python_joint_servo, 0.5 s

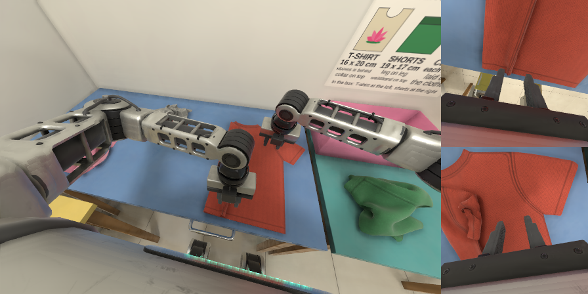R joints 70 28 -84 93 59 -84 74, 494 -101 851, 23 -3 -97, -15 -99 0, 35. L joints 67 21 -92 120 75 -90 99, 255 22 848, -15 0 -99, 0 -100 0, 36. Torso joints 412. Base. Head 12 52. Camera 114 16 1278, 60 13 -79, 21 -98 0
right.servo_j([1.214, 0.492, -1.461, 1.628, 1.033, -1.462, 1.291])
right.gripper.move(0.035)
left.servo_j([1.170, 0.362, -1.606, 2.087, 1.308, -1.579, 1.730])
left.gripper.move(0.036)
torso.move(0.412)
base.move(0.000, 0.000, 0.000)
head.move(0.208, 0.907)

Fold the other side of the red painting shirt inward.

right.servo_j([1.196, 0.819, -1.452, 1.910, 1.172, -1.469, 1.165])
left.servo_j([1.222, 0.598, -1.578, 2.163, 1.298, -1.564, 1.568])
